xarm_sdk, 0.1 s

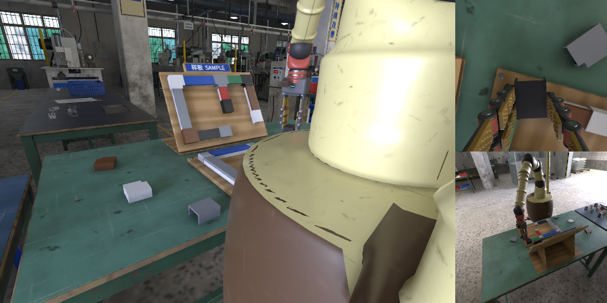R 395 -533 92, 0 0 -100, -100 -6 0, 41. Base. Camera 9 291 307, 61 -71 -36, -75 -66 2
arm.set_servo_cartesian([394.6, -532.7, 91.6, -179.9, -0.2, -86.8])
arm.set_gripper_position(266)
base.move(0.0, 0.0, 0.0)

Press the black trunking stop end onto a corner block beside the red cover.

arm.set_servo_cartesian([384.2, -489.4, 91.9, -180.0, -0.2, -70.3])
arm.set_gripper_position(207)
base.move(0.0, 0.1, 0.0)
